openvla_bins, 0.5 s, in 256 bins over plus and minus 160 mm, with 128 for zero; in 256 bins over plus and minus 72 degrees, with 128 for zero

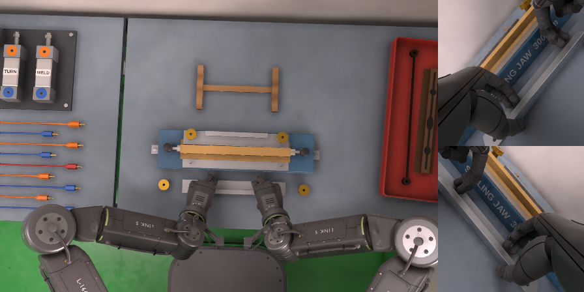R 104 121 1219, -3 -3 100, -23 -97 -3, 22, tips 12 22 104, 20 57 106, 5 57 105, -9 34 56, -18 33 50. L -27 116 1220, 5 -3 100, -29 96 4, 23, tips 12 -22 104, 20 -57 106, 5 -57 105, -8 -34 56, -18 -33 50. Base. Camera 1240, 0 -11 -99

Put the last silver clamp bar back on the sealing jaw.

128 128 128 128 128 128 26 128 133 128 128 120 128 128 121 128 128 128 128 128 128 128 128 128 128 128 128 128 26 128 123 128 128 134 127 128 134 128 128 128 128 128 128 128 128 128 128
